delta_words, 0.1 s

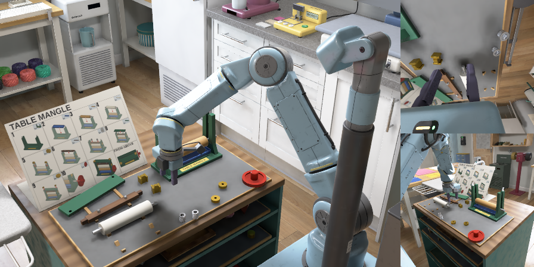R -95 897 1198, 1 100 0, 61 0 -79, 51. Base. Camera 1005, -1 52 85, 100 2 0

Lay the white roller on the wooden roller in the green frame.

R left 43 down 5 near 32 tipaway 0
